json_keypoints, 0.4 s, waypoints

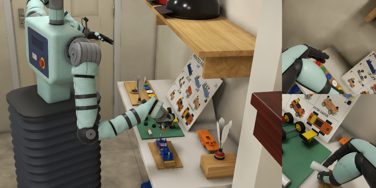R 359 -334 877, 8 38 -92, 98 -19 0, 4, tips 12 25 104, 13 48 106, 6 36 57. L 428 297 1106, 35 -90 -25, -84 -42 34, 81, tips 13 10 103, 18 -89 104, 3 -89 105. Base. Camera -619 -1516 1747, 53 74 -42, 82 -57 3
{"right": {"points": [349.2, -380.1, 987.0, 346.7, -331.7, 876.5, 370.5, -336.4, 876.6], "thumb": [12.4, 25.3, 104.5], "index": [13.3, 47.9, 105.8], "middle": [5.7, 36.5, 57.4]}, "left": {"points": [385.8, 405.4, 1136.3, 385.6, 276.0, 1122.7, 470.2, 318.5, 1088.7], "thumb": [12.7, 10.3, 103.3], "index": [17.8, -89.0, 104.3], "middle": [3.4, -89.5, 105.3]}, "base": [0.0, 0.0, 0.000]}

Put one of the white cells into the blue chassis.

{"right": {"points": [297.8, -459.0, 996.5, 305.7, -411.6, 886.0, 324.3, -418.8, 886.1], "thumb": [13.4, 33.3, 102.5], "index": [14.4, 39.8, 103.7], "middle": [5.7, 37.5, 55.2]}, "left": {"points": [385.4, 405.3, 1136.5, 385.3, 275.9, 1122.8, 469.9, 318.5, 1088.8]}}
